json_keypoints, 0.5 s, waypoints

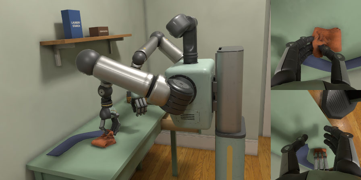R 382 -115 921, 0 1 -100, -81 58 0, 46, tips 0 -32 145, 23 31 147, 0 31 147, -23 31 147. L 482 48 854, 0 0 -100, 53 85 0, 13, tips 0 17 145, 23 -14 147, 0 -14 147, -23 -14 147. Base. Camera -117 1021 1362, 39 -89 -24, -92 -38 -8
{"right": {"points": [381.9, -116.1, 1040.6, 408.3, -134.6, 920.5, 355.1, -96.3, 920.7], "thumb": [0.0, -32.5, 145.1], "index": [23.0, 30.6, 146.8], "middle": [0.0, 30.7, 146.5], "ring": [-23.0, 31.0, 146.7]}, "left": {"points": [482.5, 47.9, 973.9, 491.1, 62.1, 854.0, 473.5, 34.1, 853.9], "thumb": [0.0, 17.0, 145.3], "index": [23.0, -14.4, 146.9], "middle": [0.0, -13.7, 146.6], "ring": [-23.0, -14.2, 146.8]}, "base": [0.0, 0.0, 0.000]}

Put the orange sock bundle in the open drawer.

{"right": {"points": [382.6, -116.4, 1041.5, 410.7, -131.8, 921.3, 353.6, -99.7, 921.7], "thumb": [0.0, -33.0, 145.0], "index": [23.0, 29.9, 146.8], "ring": [-23.0, 30.9, 146.7]}, "left": {"points": [475.1, 40.9, 1007.8, 487.3, 62.2, 887.8, 461.0, 20.5, 887.8], "thumb": [0.0, 25.4, 145.1], "index": [23.0, -23.1, 146.8], "middle": [0.0, -23.6, 146.5], "ring": [-23.0, -23.2, 146.6]}}
